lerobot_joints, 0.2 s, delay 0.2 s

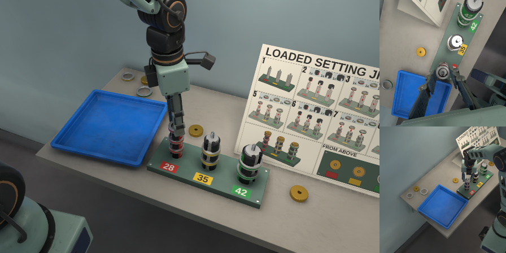R joints 15 14 -13 121 1 41 33, 391 -196 143, 4 -7 -100, -87 -49 0, 39. Torso joints 347. Base. Camera -133 -333 653, 70 14 -70, 22 -98 2
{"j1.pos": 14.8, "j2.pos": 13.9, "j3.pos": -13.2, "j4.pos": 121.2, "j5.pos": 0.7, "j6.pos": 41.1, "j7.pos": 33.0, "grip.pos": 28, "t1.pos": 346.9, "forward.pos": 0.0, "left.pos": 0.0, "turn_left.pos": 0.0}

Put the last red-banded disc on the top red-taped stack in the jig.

{"j1.pos": 14.8, "j2.pos": 14.1, "j3.pos": -13.1, "j4.pos": 121.2, "j5.pos": 0.8, "j6.pos": 40.9, "j7.pos": 32.9, "grip.pos": 35, "t1.pos": 346.9, "forward.pos": 0.0, "left.pos": 0.0, "turn_left.pos": 0.0}
